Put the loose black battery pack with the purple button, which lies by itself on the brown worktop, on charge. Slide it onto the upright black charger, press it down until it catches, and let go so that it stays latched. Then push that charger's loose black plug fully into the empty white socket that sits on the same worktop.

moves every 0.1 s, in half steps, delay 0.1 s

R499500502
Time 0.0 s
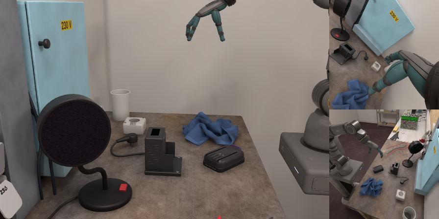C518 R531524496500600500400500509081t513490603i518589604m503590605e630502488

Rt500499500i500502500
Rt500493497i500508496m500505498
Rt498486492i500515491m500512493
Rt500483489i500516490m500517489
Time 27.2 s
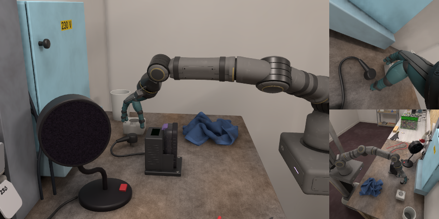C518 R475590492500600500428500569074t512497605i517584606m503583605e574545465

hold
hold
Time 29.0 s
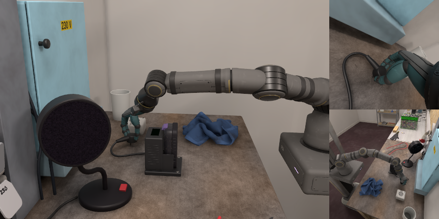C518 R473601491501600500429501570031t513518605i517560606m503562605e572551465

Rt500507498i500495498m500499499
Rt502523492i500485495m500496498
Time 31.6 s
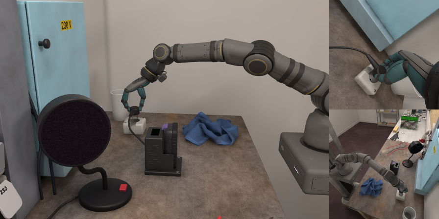C518 R473588521500600501400500494025t515521604i517558605m503557605e572538494

hold
R499498504
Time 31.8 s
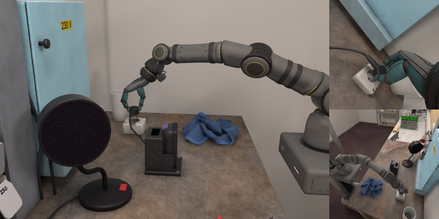C518 R473588522500600500400500494025t513521604i517558605m503558605e571541497

hold
hold
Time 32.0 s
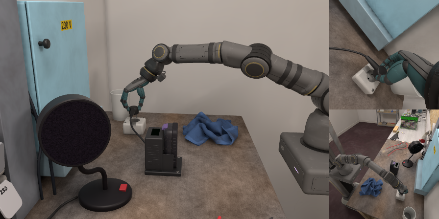C518 R473588522500600500400500494025t512521604i517558605m503558605e571541497

hold
R500502503496502502500
R503508502493502503500
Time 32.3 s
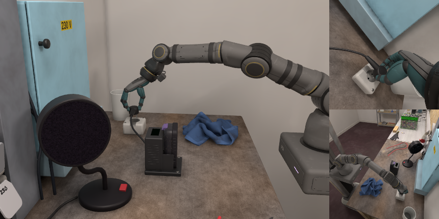C518 R473588522500600500400500494025t512521604i517558605m503558605e571541497

R503516502491504506500
R503522502489504505500
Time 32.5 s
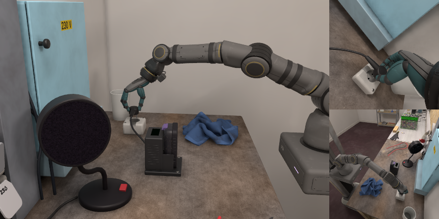C518 R473589522500600499400500495025t512521604i517558605m503558605e571541497

R503526502
R503528502
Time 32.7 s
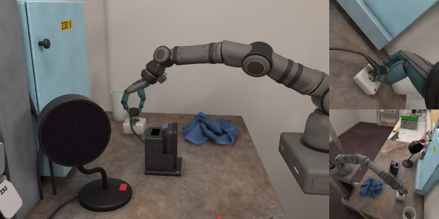C518 R473590522498600496400498496025t512521604i517558605m503558605e572540497

R502528501
R502528501
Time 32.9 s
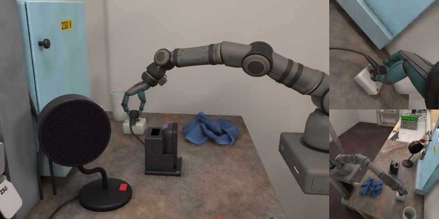C518 R473592522498600494400497497025t512521604i517558605m503558605e572540497

R502526501
R502526501
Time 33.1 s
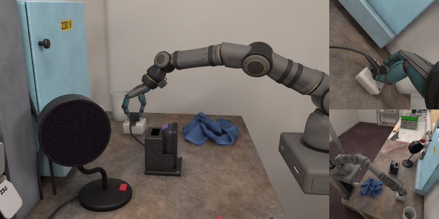C518 R473595522498600494400498497025t512521604i517558605m503558605e572540497

R500526500
R500526500
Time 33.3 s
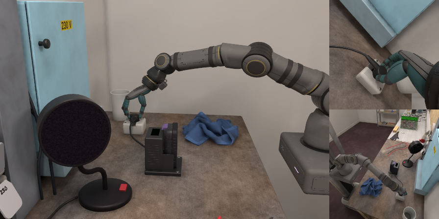C518 R473596522497600494400497497025t512521604i517558605m503558605e572540497

hold
hold
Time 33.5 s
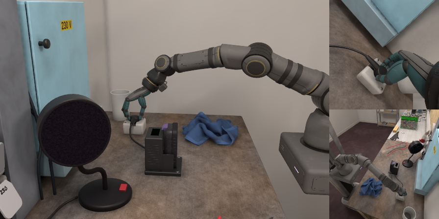C518 R473597522497600494400497497025t512521604i517558605m503558605e571541497

hold
R499506502
R499498502t504531488i500478492m501490497
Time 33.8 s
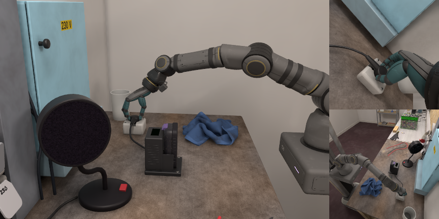C518 R473597522497600494400497497025t512521604i517558605m503558605e571541497

R499496502t501511497i500492498m500496499
Rt500499500i499501500m500501500
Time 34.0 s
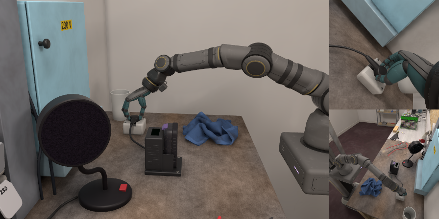C518 R473597522497600494400497497025t512521604i519558605m503558605e571541497

R500498500t499499500i499502500
Rt499499500i499502500m500502500
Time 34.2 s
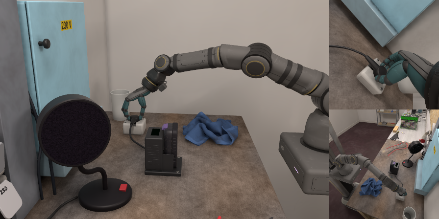C518 R473597522498600494400498497028t512519605i518559606m503559605e571541497

Rt500499500i500502500m500503500
Rt500495499i500505500m500506500
Rt500489499i500510500m500511500
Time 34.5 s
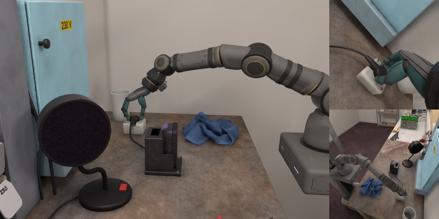C518 R473597522498600494400498497031t512518605i517561606m503561605e571541497

Rt501491500i500507500m501508500
Rt501495500m501503500
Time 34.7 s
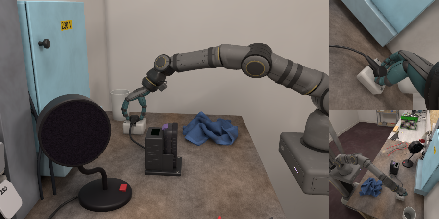C518 R473597522498600494400498497039t512514604i518565606m503565605e571541497

R502496501
R502486501t500501500m500499500
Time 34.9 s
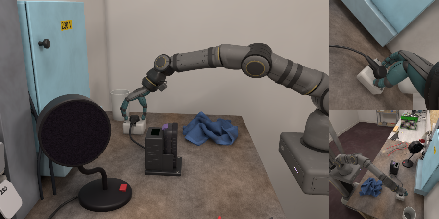C518 R473597522498600494400498497048t512509604i518569606m503570605e571541497

R504474501502500501500
R519470501505500504500
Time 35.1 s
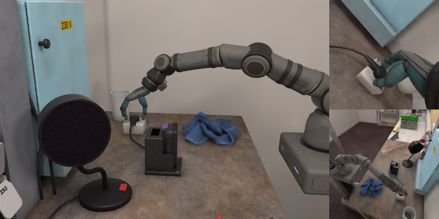C518 R473596522498600494400498497047t513509604i518569606m503569605e572540497

R533476502508500506500
R542484500507500507500e534438470
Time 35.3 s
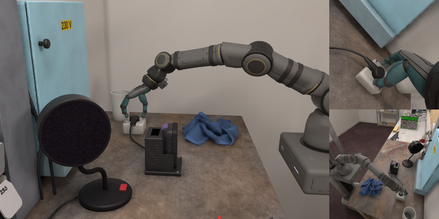C518 R473595522497600495400497497047t513509604i518569606m503569605e572538497

R542492500507500507500
R532498501
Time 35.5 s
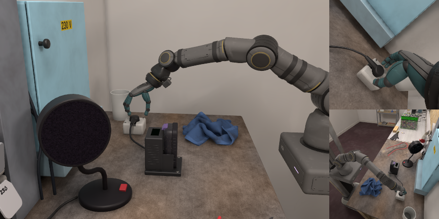C518 R477593522495600497400495497047t513509604i518569606m503569605e575533495

R519500501503500502500
hold
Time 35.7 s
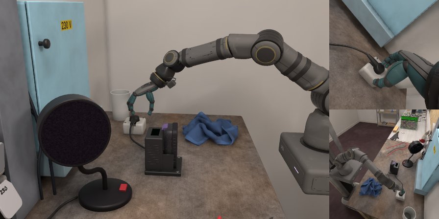C518 R480592522493600499400493497047t513509604i518569606m503569605e577530493

R503500500
hold
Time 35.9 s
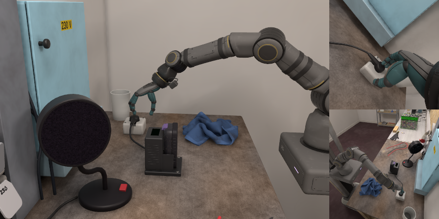C518 R481592523493600499400493497047t513509604i518569606m503569605e578529493

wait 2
R502504501
R502510501
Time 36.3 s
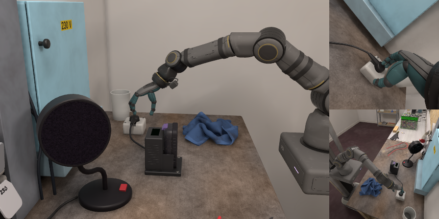C518 R481592522493600500400493497047t513509604i518569606m503569605e578528492

R502520501
R500526500
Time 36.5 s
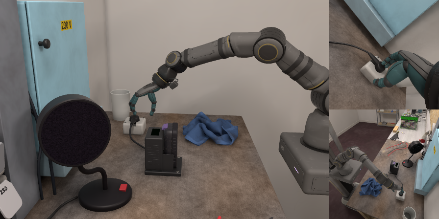C518 R481593522493600500400493497047t513509604i518569606m503569605e578528492

R500532500
R499538502
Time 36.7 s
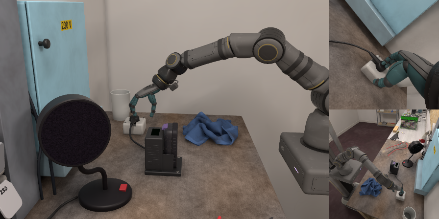C518 R481594522492600500400492497047t513509604i518569606m503569605e578529493

R500542503m500500501
R500544503
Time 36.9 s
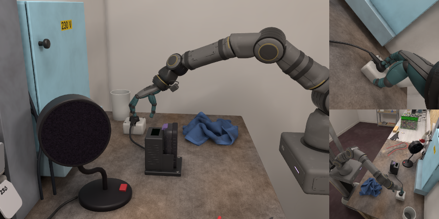C518 R481595522491600500401491497047t513509604i518569605m503569604e578529493

R500544503
hold
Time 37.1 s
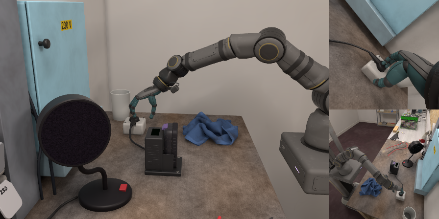C518 R481596522490599500401490497047t513509604i518569605m503569604e578529493

hold
hold
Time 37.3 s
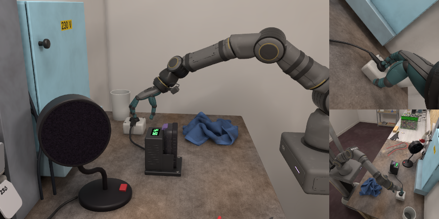C518 R481596522489599500401489497046t513509604i518568605m503568604e578529494

R500524500m500501502
R502508501t500498500i500504500m500504502
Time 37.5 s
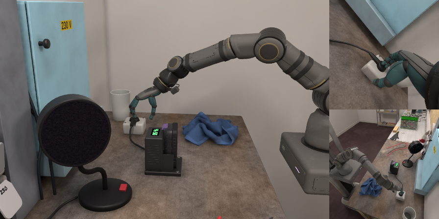C518 R481596522489599500401489497046t513509604i518568605m503568604e578529494

R504480501t500495500i500508500m500508502
R511448498t500498500i500506500m500506502
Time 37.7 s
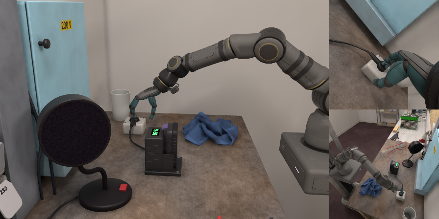C518 R481596522490599500401490497047t513509604i518569605m503569605e578529494

R529416494t500494500i500508500m500512501
R553396489t500498500i500501500m500502499
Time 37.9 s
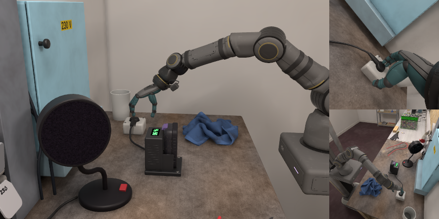C518 R481592522492600499400492497055t512507604i518574605m503574606e579528493

R572396485t500493500i500505500m500505499
R579404483t500491500i500507500m500506499
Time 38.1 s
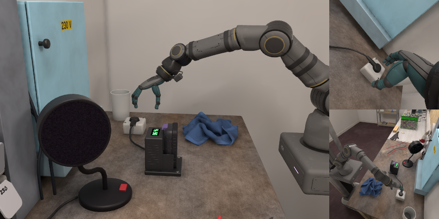C518 R486584521492600500400492497060t512504604i518576605m503577606e582523491

R569424486
R553446489
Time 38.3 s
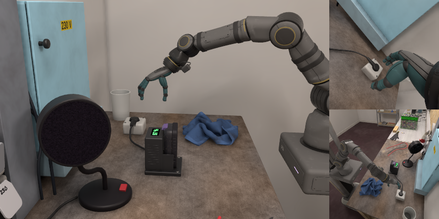C518 R490578520492600500400492497066t512501604i518579605m503579606e588517490

R532468493
R517484497
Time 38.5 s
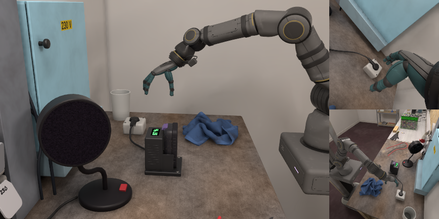C518 R495573519492600500400492497075t512496604i518584605m503583605e594513489

hold
hold
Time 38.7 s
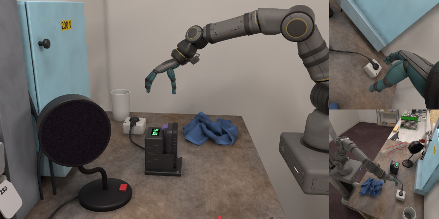C518 R497571519493600500400493497076t512495604i518584605m503584605e595512488

hold
hold
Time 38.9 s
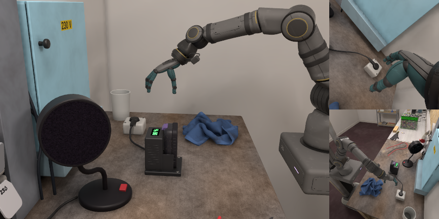C518 R498571519493600500400493497076t512495604i518584605m503584605e596512488

hold
hold
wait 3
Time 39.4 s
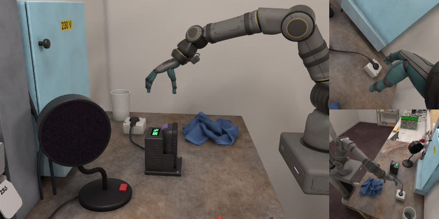C518 R498571519493600500400493497076t512495604i518584605m503584605e596512488

hold
hold
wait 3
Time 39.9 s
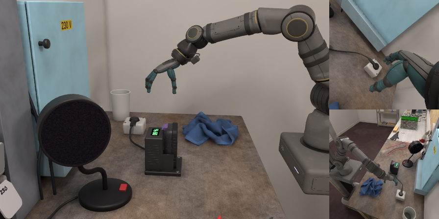C518 R498571519493600500400493497076t512495604i518584605m503584605e596512488

hold
hold
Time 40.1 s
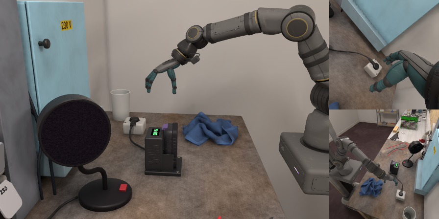C518 R498571519493600500400493497076t512495604i518584605m503584605e596512488

done
